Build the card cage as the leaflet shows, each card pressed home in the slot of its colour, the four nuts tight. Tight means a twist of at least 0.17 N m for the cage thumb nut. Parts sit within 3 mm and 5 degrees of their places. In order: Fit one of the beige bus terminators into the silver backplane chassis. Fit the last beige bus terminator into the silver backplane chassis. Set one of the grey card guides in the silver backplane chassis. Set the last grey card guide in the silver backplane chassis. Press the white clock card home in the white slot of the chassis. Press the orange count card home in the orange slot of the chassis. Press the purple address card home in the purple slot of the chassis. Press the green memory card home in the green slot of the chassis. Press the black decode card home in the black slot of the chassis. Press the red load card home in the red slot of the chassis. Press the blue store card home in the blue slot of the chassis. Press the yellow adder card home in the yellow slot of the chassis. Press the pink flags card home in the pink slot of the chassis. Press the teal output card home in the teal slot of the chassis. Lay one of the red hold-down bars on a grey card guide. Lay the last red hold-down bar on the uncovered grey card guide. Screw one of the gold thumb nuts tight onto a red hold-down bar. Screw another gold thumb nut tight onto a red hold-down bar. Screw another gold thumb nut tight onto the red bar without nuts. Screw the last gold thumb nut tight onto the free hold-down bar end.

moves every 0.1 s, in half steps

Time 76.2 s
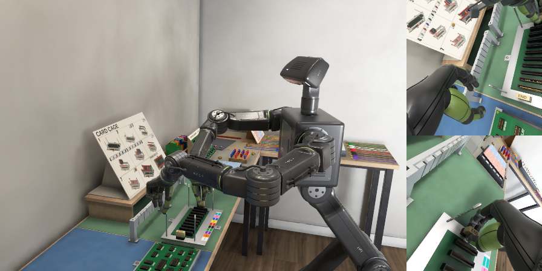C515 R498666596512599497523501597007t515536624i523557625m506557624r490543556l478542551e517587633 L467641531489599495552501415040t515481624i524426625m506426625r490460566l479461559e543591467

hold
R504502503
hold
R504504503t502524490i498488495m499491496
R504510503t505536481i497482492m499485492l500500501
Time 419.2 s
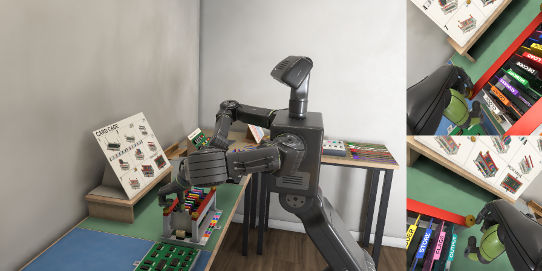C515 R491648601500600500415500552015t517526606i517569608m506543574r490540566l478540559e532579659 L476649539500600500585500448016t517474606i517431608m506456574r490460566l479461559e506575453

hold
Ri500496499
Ri500496499
R498498496 L497498495
R474498511 L473498509i499503499
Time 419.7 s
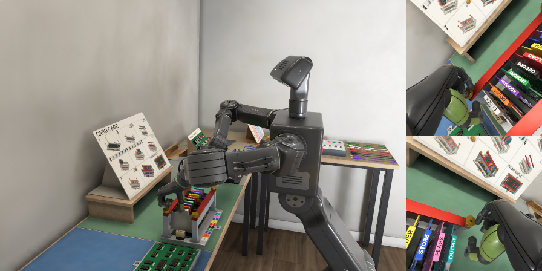C515 R490648602500600500414500552014t517526606i517567608m506543574r490540566l478540559e532579659 L475649539500600500585500448014t517474606i518435607m506456574r490460566l479461559e506575453

R452498520 L452498520
R462498504 L462500504i499499500
R483498484i500502500 L484500481i499497501
R478500475i500503501 L478500471t497498499
R473500474t505502499 L474500471
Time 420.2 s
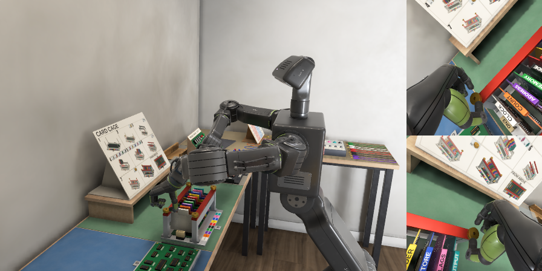C515 R484648600500600500414500551017t514524607i518567607m506543574r490540566l478540559e530579657 L469649538500600500586500448018t521477608i517433608m506456574r490460566l479461559e505575454

R499500471t505503499 L499500467t495496498i500499500
R529500474t504503498 L529502469t495496498e532504466
R536500495t501501500 L536500495t499499500e511496487
R524496521t499500500 L524496521t501500500e487496514
R524498533 L523494531
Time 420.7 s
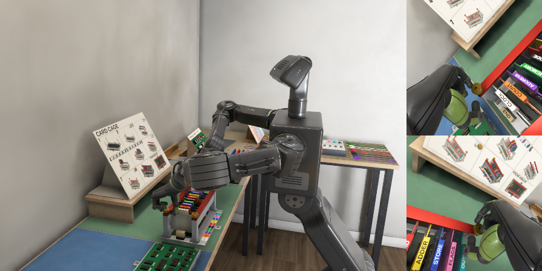C515 R487648597499600500414499551016t518527606i518572609m506543574r490540566l478540559e529579656 L472649535500600501586500449016t516473606i517429609m506456574r490460566l479461559e508575451

R528500533t498499500 L528496533t501501500
R500498531t499499500i499495498 L502498535i501505499
R467498528i500494498 L468498530i501507498
R465498507i500498499 L466498504i500502499
R481500481 L483500480
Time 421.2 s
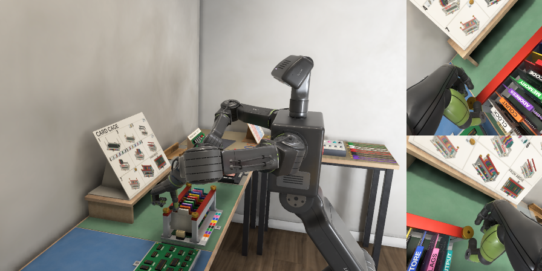C515 R485648603500600500414500551016t513524607i517567607m506543574r490540566l478540559e532579660 L470649541500600500586500448016t520476607i517433607m506456574r490460566l479461559e504575457

R479500473i500501500 L480500470t498498500i500499501
R475500473t506503499 L473502469
R501500470 L498502465t494496499
R530502471t504505498 L529504469t494495498e532504466
R535500493t500501499e499496498 L536502495t499498499e513500486
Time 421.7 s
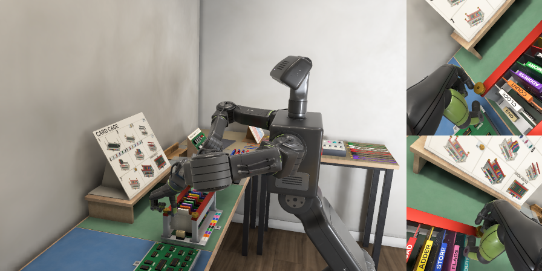C515 R486649595500600500414500551013t519528605i517568607m506543574r490540566l478540559e528580654 L471650533500600501586500449014t516473606i517432608m506456574r490460566l479461559e509575450

R523496522t499499500 L524496521t501500500e489498513
R524498533 L523494531t502501500i500500499e480494522
R528498533 L527494531e483500520
R501498533i499495499 L502496535i501505498e476498528
R468500530i500494499 L471498531i501507497e471492535
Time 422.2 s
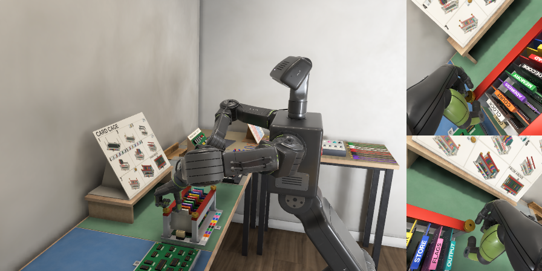C515 R488648603500600500414500551015t518526606i517568607m506543574r490540566l478540559e532579660 L472649541500600500586500449015t517474606i517431608m506456574r490460566l479461559e505575455

R464498505i500498500 L465498507i500502499e488494515
R481500481 L481500481i500500501
R478500471t503502500i500501500 L479502468i500499501
R474500471t506502500 L475502468t495499500
R498502470t506503499 L497504463t493497500
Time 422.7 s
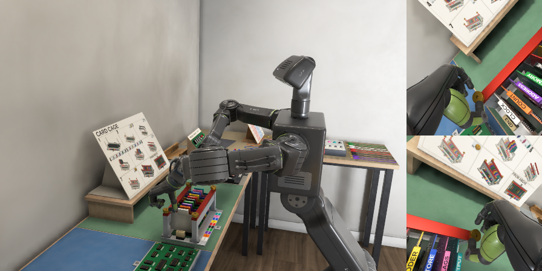C515 R483648598499600500414500551017t517524607i517568607m506543574r490540566l478540559e529579656 L468649536500600500586500449017t520476607i517432608m506456574r490460566l479461559e506574454

R528502472t504504498 L527506466t492496499
R535500493t501501499 L535502493t498498499
R524496521t499499500 L523496522t501500500
R525498532 L524494533
R529500535 L528496533
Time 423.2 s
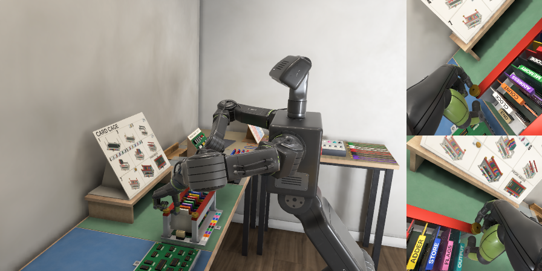C515 R488648599500600500414500551017t518526606i517573609m506543574r490540566l478540559e530579657 L472650536500600500586500449017t517474607i516427609m506456574r490460566l479461559e507576452

R502500535i499495499 L502496535i501505499e475490531
R468498530i500494499 L471496531i501506498
R465498507 L466496504i500502499
R482498478i499500500 L480500479
R478498471t502503500i500501500 L479500468i500499500
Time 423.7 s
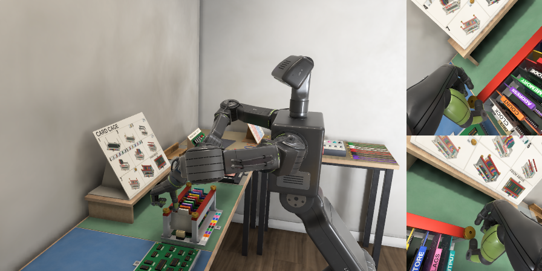C515 R485648602500600500414500551017t512523607i517567608m506543574r490540566l478540559e531579658 L469649540500600501585500448016t523475607i517433607m506456574r490460566l479461559e504574456

R474498471t505503499 L475502468t494500499
R499498467t507504498 L499502460t493498499
R528500467t507505497 L525504458
R533500490t502503499 L530502489t495498498
R522496520t499500500 L522498520t499499500
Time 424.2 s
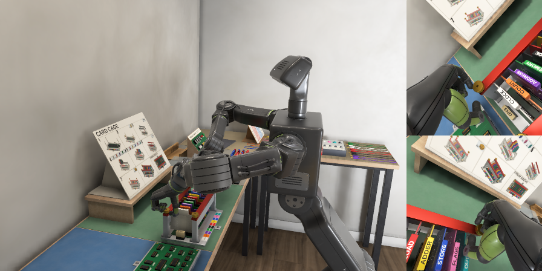C515 R486648595500600500414500551013t519528605i518568608m506543574r490540566l478540559e528579654 L471650533500600501586500449016t516474606i517431607m506456574r490460566l479461559e510576449

R524498533t498498501 L524494533e480490522
R529498539 L529494535t501500501i500502500
R506500551i498498499 L504494538
R476500546i498494498 L475496538i501507499
R470496511 L469496509
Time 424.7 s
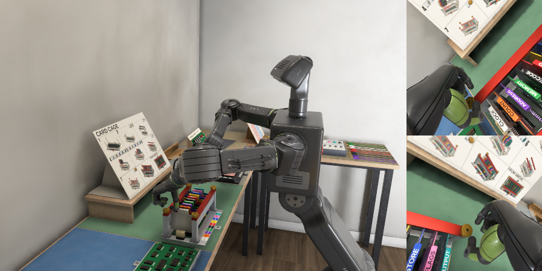C515 R485648605500600500414500552016t517525606i517568607m506543574r490540566l478540559e533578661 L470649543500600500586500448015t517474607i517432608m506456574r490460566l479461559e503574457

R481498476i500499500 L481502476i500501500
R479500464i500501500 L479502464i500499500
R475498465t506501501i500501500 L474502466
R489498470 L486504469
R506500472t515501500 L503506471t490500499
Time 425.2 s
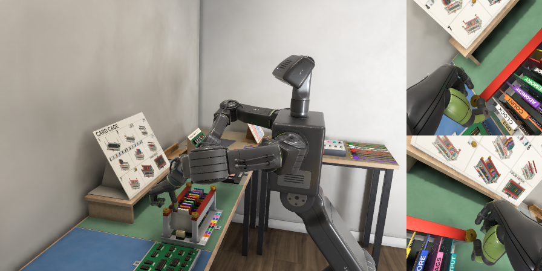C515 R484648602500600500414500552014t505526606i517568607m506543574r490540566l478540559e530579656 L469649539500600501585500448014t528473607i517432608m506456574r490460566l479461559e506575454

R513502477t518501500 L510506479t488500499
R513500486t519500500 L511504490t487502499
R510496488t520499501 L507502492t486503500
Lt486504500
R501496479t518497501 Lt492501499
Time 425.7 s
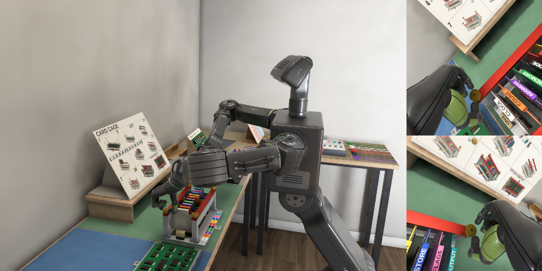C515 R486649602500600500414500552012t513528605i517568607m506543574r490540566l478540559e531579658 L470649537500600500586500449016t512475606i517432608m506456574r490460566l479461559e507575453

Lt501500501
Rt508499500 Lt505499501
Rt494505500i501495500 Lt506497501i500505500
R505498504500502500500t490506500 Lt504495500
R505498504500504500500t491505500 L505496504498504501500i501505500
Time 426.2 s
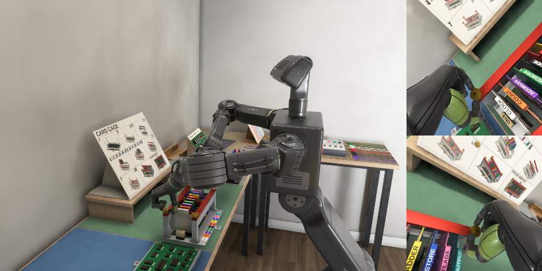C515 R486648599500600500415500552010t521529606i518565608m506543574r490540566l478540559e530579657 L470649537500600500586500448011t517472607i517435608m506456574r490460566l479461559e507575453

R504498503500504500500i499500500 L504498503i500500499
R502498504500504500500t498506497i501492496m500500499r500500498 L503498501500504500500t500499499i501505498
R502500504500504500500t500516492i503483491m500500497r500500497l501500498 L503498501500504500500t501489495i503514493m500500498r500499498l500499498
R503500505500504500500t502523486i505477485 L504498503500504500500t502481490i504522487m500500497r500500497l501500497
R505498504500504500500m500500497r500500497l501501497 L504498503500504500500t503478488i505523485m500500497l501500497
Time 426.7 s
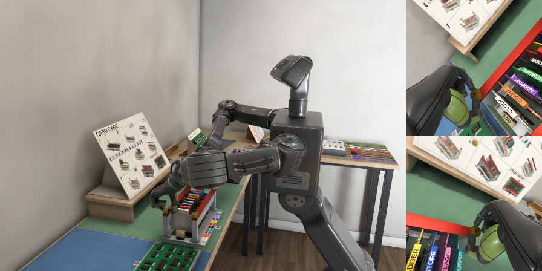C515 R486648599500600500416500555010t519529606i518564608m506543571r490540564l479540557e529579656 L470649537500600500584500445010t518471606i519436608m506456572r490460564l479461557e507575453

R505498504500506500500t502525486i505476485m500500497r500500497 L505498504500506500500t502476487i504524484m500500497r500500497l501499497
R505498504500510500500m500500497r500500497l500500498 L505498504500510500500t502476487m500500497r500500497l501500497e502492499
R505500504500518500500m500500497r500500497l500500498 L504498503501516502500m500500497l500500498e506496495
R505500504500534500500 L504500503498534501500m500500497r500500497l500500498e510506488
R505500504500548500500t504525485m500500497r500501497l500501498 L505500504498548501500
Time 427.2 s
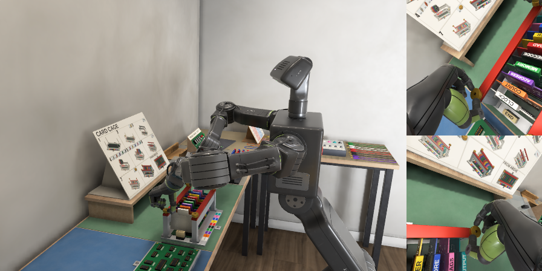C515 R485648599500600500425500566009t517530607i518564608m506544567r490540560l479540554e527580653 L470649537500600500575500433009t518470607i518436608m506456568r490460560l479461554e508575451

R505500504502542499500 L505500504500542500500i505525484m500500497r500499497l500499498
R507500505502530499500e488502477 L506500503500528500500e503506496
R504498503498494501500m500501498r499501498l500501498e502500504 L504496503500494500500m500500497l500499498e501502497
Lm500499498r500499499e497498504
hold
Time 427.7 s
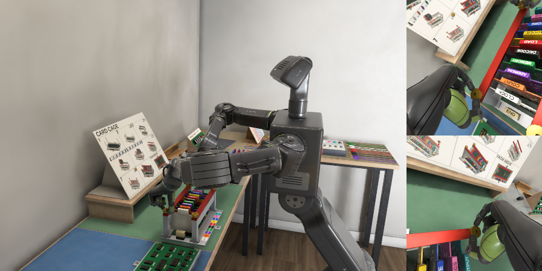C515 R485648599500600499434501575010t516529607i518564608m506544564r490541557l478542551e526581651 L470649537500600500565500424009t518470607i518436609m506455563r490459557l478459551e509574451

Rt507525484m500501499r500502499 L504498503
Lr499499499l500499500
L504498503498504501500
L506498503498514501500e501506497
L509498504499530503500
L509500504500546500500
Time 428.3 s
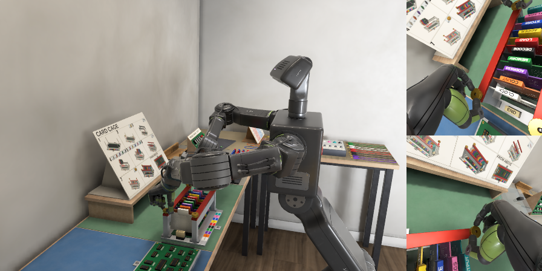C515 R485648599500600499434501575010t516529607i518564608m506545563r490543556l478542551e526581651 L470649537499600500557500418009t519470607i517436609m506455563r490458556l478458551e509575450

L509500504500552500500
L509498504500542500500
Rt508526484i505477486 L509498504500528500500
L511500503500522500500
R503498501500500500500 L504496503500500500500
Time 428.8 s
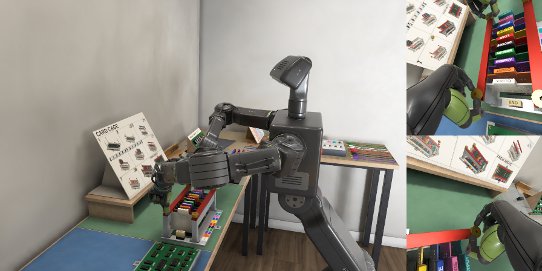C515 R485648599500600499434501575010t517529607i517564608m506545563r490543556l478542551e526581651 L469649537499600500528501404009t520470607i517436609m506455563r490458556l478458551e508575451

hold
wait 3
Rt508525485i505478487 Li505524483r500499499
R504496503t504513494i502489495 Lt499488494i502513493
Rt500499500i500500501 Lt500501500i500500501r500501500
Rt499497500i500502500 L503494501t500503500i500498500r500501500
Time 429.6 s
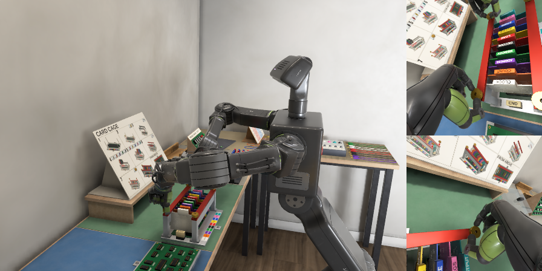C515 R485648599500600499434501575010t519529607i518564609m506545563r490543556l478542551e526581651 L469649538500600500532500405010t520470607i517436609m506455563r490457556l478458551e508575451

R504490500t498495501i499505500 L504490500t500505501i500495500
R505470502t498489501i499513499m500499503r500499502l500499502 L504470500t498511500i499488498m500501503r500501502l500501502
R506446503i499511499m500498507r500499504 L507444496500498500500i499489498m500501507r500501504l501502503
R525428510500494500500t499494499i499506499m500498507r500497505l501498505 L519426481500488500500t497506500i499493499m500502507l501502506
R547422516500486500500t500499498m500499507r500499506l500499504e530432532 L534420465500478500500t498502499m500500506r500501506l500501504
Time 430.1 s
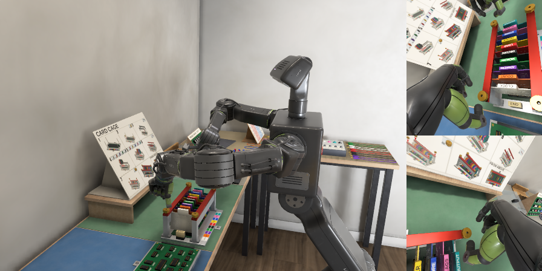C515 R488638600500600499433501574026t516518608i516576608m506543569r490541559l478541554e528575653 L471638536500600500535500406026t518482607i516424608m506457569r490459560l478460554e513572447

R560424521501482502500m500500505l500500503e540426538 L544420455500472500500i500501500m500500505l500500502
R566432522501482502500t500500499r500501504l500500503 L546428454500470500500t499500499r500500504l500500502
R555448519500486500500r500500502 L539446462500474500500r500500502
R540462516501490497500r500500502 L526460473500480500500r500500502
R520480508501494497500r500499501 L512478485497490499500l501500501
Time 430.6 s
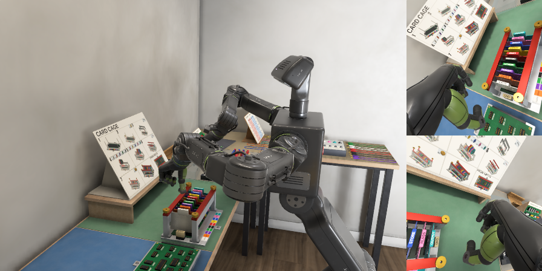C515 R502622604499600500423500564026t516518606i516576608m506543574r490541565l478540558e538562662 L481622525499600501556502417026t516482607i516425608m506457574r490460565l478460558e528575436

Rl501499501 Ll501500501
R501500502
L502498504500500500500l500500501
Rm500500501 L504498503
hold
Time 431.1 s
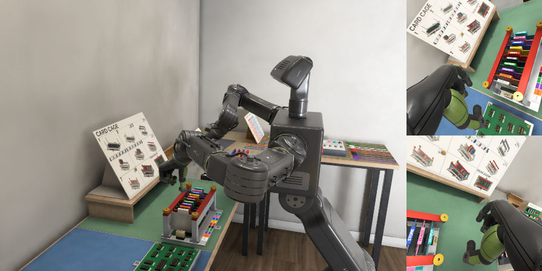C515 R503621605500600500422500563026t516518606i516576608m506543574r490540566l479539559e538561663 L481621524499600500557500418026t516482607i516425608m506457574r490460566l479461559e529575436

hold
L503498501
R504498503
hold
hold
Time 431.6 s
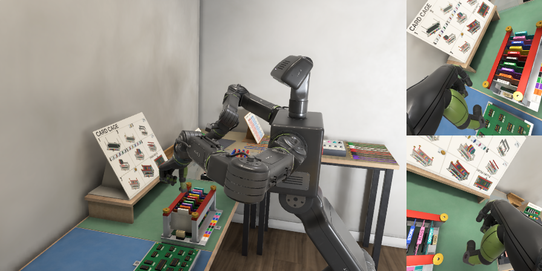C515 R503621605500600500422500563026t516518606i516576608m506543575r490540566l479539559e539561663 L481621524499600500557500418026t516482607i516425608m506457574r490460566l478461559e529575436

hold
hold
hold
hold
hold
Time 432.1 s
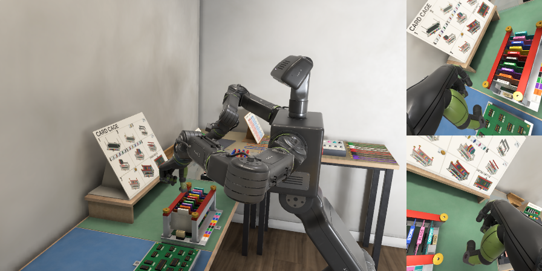C515 R503621605500600500422500563026t516518606i516576608m506543575r490540566l479539559e539561663 L481621524499600500557500418026t516482607i516425608m506457574r490460566l478461559e529575436

done
